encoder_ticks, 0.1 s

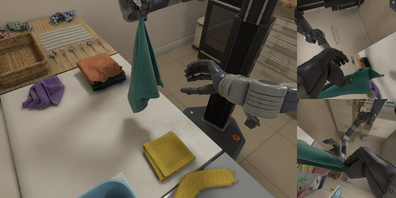R joints 36 81 -32 69 116 -105 -117, 524 -142 1212, 53 66 -53, -80 60 -5, 0, tips 18 42 124, 22 54 127, 4 45 125, -13 47 121, -28 49 110. L joints 31 63 -60 74 121 -91 -144, 481 4 1022, 26 -85 -47, 96 29 0, 45, tips 15 -17 124, 21 -77 126, 4 -77 125, -13 -78 122, -27 -80 109. Torso joints 559. Base. Camera 905 205 1415, -53 -46 -71, -65 76 0
2454,2970,1683,2829,3366,855,712,0,18,42,124,22,54,127,4,45,125,-13,47,121,-28,49,110,2401,2763,1364,2886,3427,1015,406,45,15,-17,124,21,-77,126,4,-77,125,-13,-78,122,-27,-80,109,559,0,0,2048

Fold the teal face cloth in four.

2454,2970,1683,2829,3366,854,712,0,21,83,97,18,22,111,5,34,117,-13,47,121,-27,50,110,2401,2763,1364,2886,3427,1015,406,45,15,-17,124,21,-77,126,4,-77,125,-13,-78,122,-27,-79,109,559,0,0,2048
